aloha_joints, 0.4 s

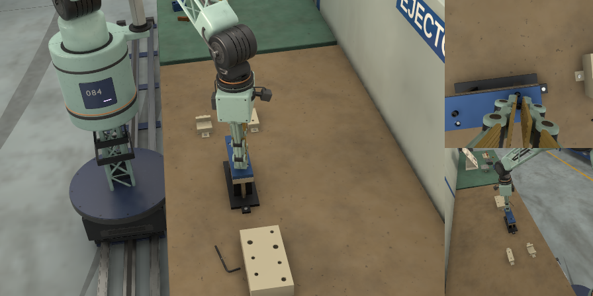R joints -23 49 75 0 55 136, 892 361 996, 0 0 -100, 92 -39 0, 8. Torso joints 145. Base. Camera 1993 100 1944, -77 15 -62, 25 97 -7
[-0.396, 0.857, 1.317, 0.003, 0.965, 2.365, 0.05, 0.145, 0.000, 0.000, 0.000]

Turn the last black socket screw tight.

[-0.394, 0.855, 1.318, 0.004, 0.964, 2.934, 0.10, 0.145, 0.000, 0.000, 0.000]
